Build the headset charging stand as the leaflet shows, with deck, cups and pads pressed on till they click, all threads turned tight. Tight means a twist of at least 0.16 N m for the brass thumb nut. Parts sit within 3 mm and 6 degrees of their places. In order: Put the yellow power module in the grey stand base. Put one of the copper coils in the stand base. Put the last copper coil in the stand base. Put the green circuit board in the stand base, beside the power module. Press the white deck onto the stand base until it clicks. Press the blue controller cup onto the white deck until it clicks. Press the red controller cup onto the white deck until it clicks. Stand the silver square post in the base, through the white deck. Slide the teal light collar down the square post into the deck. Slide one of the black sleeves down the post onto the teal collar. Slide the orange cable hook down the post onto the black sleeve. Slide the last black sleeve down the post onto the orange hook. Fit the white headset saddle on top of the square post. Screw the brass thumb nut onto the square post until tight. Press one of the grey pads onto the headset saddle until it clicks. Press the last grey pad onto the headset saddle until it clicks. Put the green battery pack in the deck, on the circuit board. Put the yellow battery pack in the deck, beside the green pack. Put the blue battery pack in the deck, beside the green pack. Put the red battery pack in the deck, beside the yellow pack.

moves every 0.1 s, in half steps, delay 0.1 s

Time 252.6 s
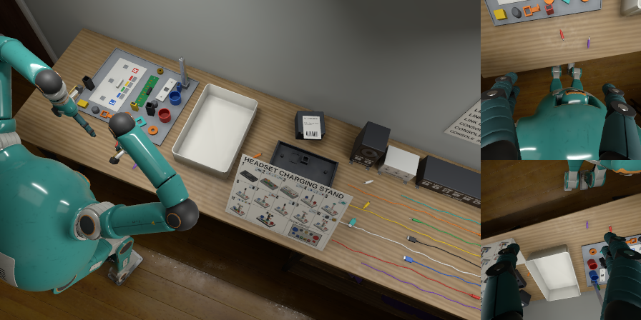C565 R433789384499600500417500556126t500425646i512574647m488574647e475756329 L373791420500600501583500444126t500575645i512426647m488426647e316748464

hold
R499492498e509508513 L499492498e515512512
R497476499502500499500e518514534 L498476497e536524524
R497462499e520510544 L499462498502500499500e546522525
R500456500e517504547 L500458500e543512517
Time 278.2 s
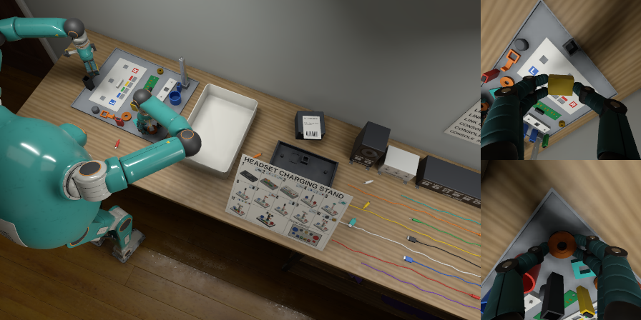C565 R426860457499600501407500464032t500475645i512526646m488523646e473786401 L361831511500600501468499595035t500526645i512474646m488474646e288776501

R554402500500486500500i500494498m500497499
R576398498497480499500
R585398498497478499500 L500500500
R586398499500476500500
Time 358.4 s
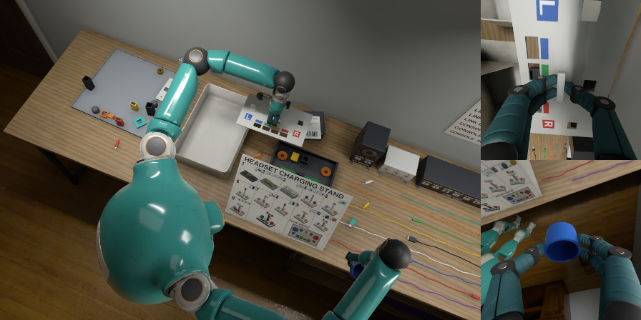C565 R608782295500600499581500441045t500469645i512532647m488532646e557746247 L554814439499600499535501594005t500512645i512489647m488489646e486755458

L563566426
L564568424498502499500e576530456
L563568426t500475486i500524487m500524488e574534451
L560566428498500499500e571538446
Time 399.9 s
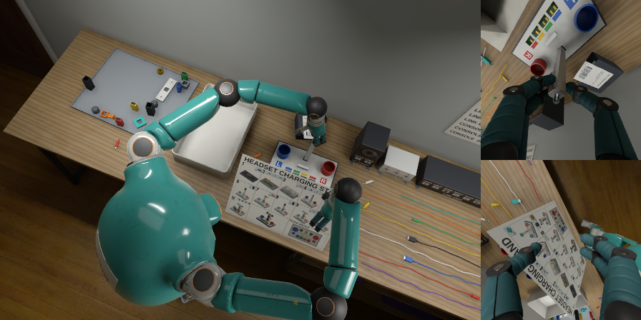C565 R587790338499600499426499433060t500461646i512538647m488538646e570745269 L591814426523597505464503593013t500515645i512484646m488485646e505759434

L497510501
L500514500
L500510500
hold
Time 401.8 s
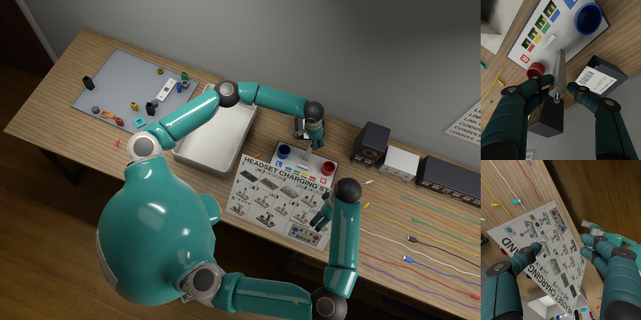C565 R587790338499600499426499433060t500461646i512538647m488538646e570745269 L591822426523597505464503593021t500520645i512481646m488481647e504762435

Lm500497500
L500498500t500502500
L496486498
L494468499
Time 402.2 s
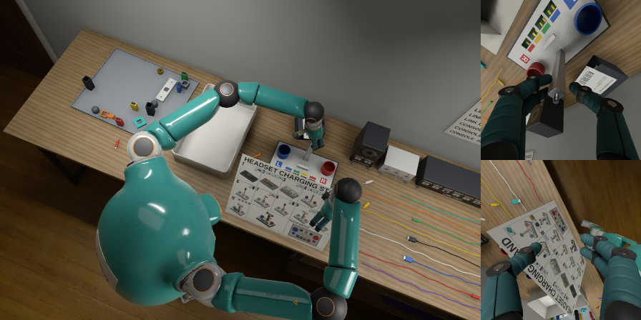C565 R587790338499600499426499433060t500461646i512538647m488538646e570745269 L590821426522597505464503593026t500522645i512479646m488479647e504762436

L490448497
L484438500
L463446514500508496500
L438464526500518491500
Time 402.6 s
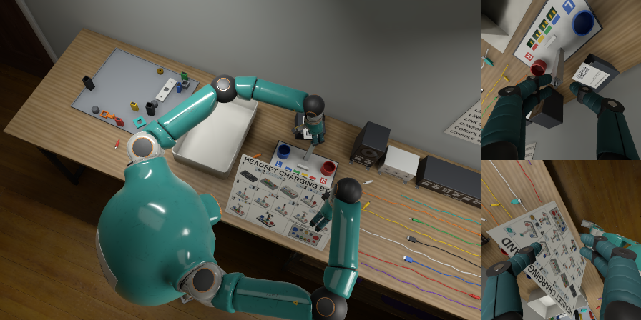C565 R587790338499600499426499433060t500461646i512538647m488538646e570745269 L586809427524597505467504594027t500523645i512479646m488479647e499755439

L417500541499524488500e403486584
L404530548500528487500
L400544551501530485500
L401546549502530483500
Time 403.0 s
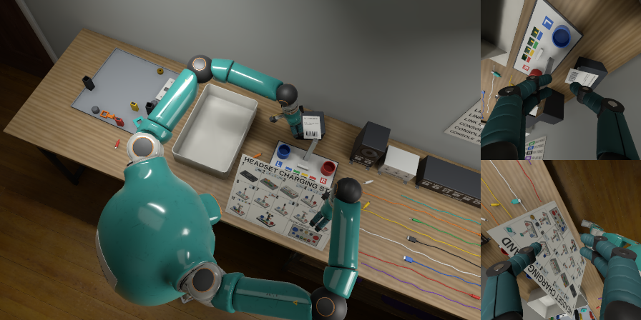C565 R587790338499600499426499433060t500461646i512538647m488538646e570745269 L567813437535594500486505599027t500523645i512479646m488479647e476755458

L401544549502528483500
L401546549504528484500
L407546546506526485500
L419550541505522487500
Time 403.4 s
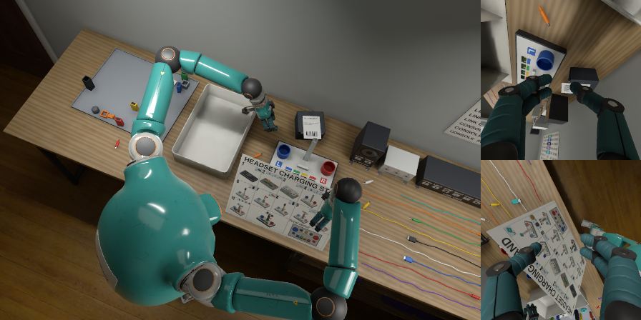C565 R587790338499600499426499433060t500461646i512538647m488538646e570745269 L546823447546589495507502600027t500523645i512479646m488479647e448759466

L448550524502514492500
L476548512500508496500
L494530503
hold
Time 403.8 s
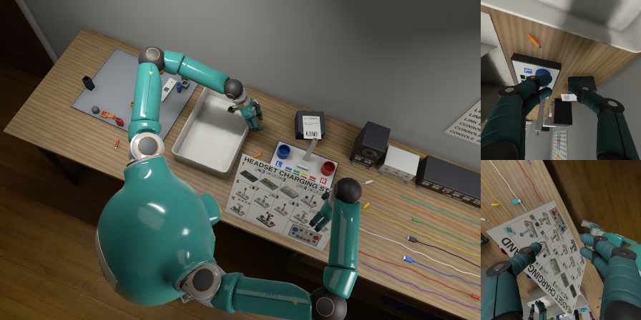C565 R587790338499600499426499433060t500461646i512538647m488538646e570745269 L539832450550586493515500599027t500523645i512479646m488479647e440762467

L500500500
hold
hold
B500501504
B500503512
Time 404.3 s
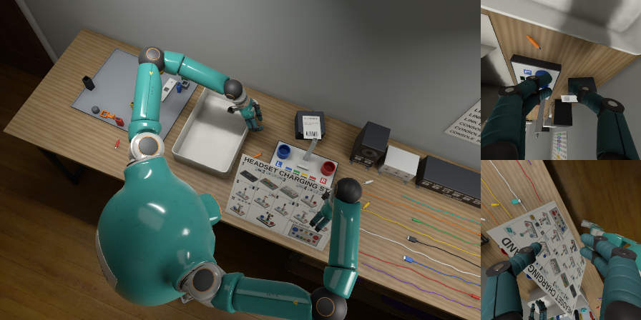C565 R587790339499600499426499432060t500461646i512538647m488538646e570745269 L538832450550587493514500599027t500523645i512479646m488479647e439762467

B499506521
B499508529
B499510536
B498512544
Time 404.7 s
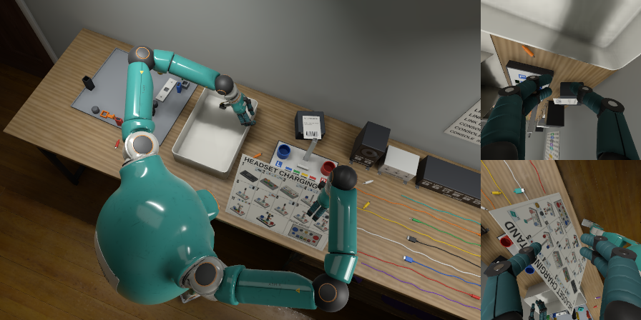C565 R584790352499600499432499427060t500461646i512538647m488538646e573745281 L526832459550587497506500600027t500523645i512479646m488479647e426762468

B498514552
B497515559
B497517564
B497519569
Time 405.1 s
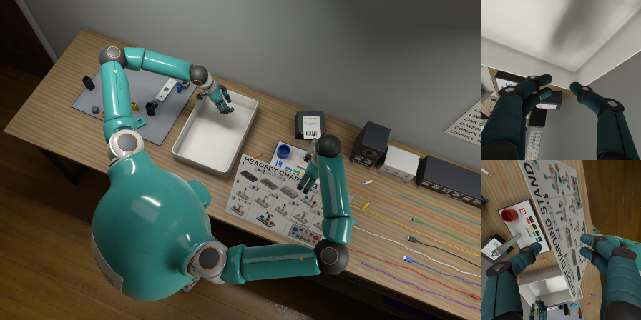C565 R574790379499600499446499416060t500461646i512538647m488538646e575745307 L499832474550587505489500599027t500523645i512479646m488479647e399762466

B497520573
B496520577
B496521580
B496522582
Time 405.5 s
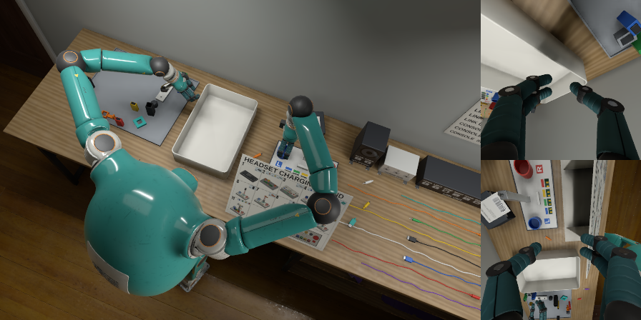C565 R554790411500600498466498406060t500461646i512538647m488538646e571745341 L459832487547587517466500594027t500523645i512479646m488479647e363762456

B496522583
B496522584
B496522583
B496521580
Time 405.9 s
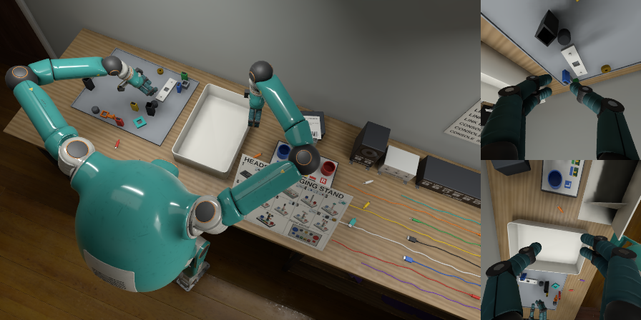C565 R523790440500600498491498400060t500461646i512538647m488538646e558745377 L413832490542586528444500583027t500523645i512479646m488479647e328762436

B496521577
B496520574
B497519571
B497517566
